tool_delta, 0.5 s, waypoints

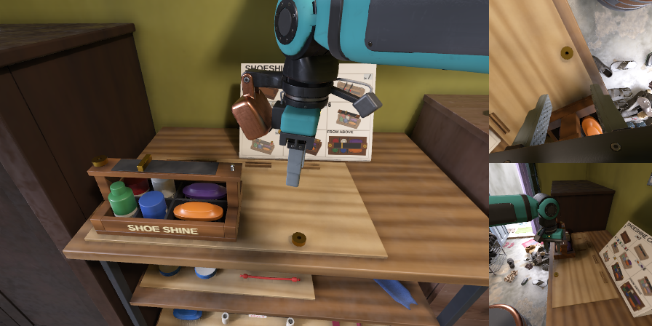R 86 250 354, -1 100 0, -32 0 -95, 49. Camera 1245, -1 55 83, 100 1 0

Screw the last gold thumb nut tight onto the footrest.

R526498631500501478500
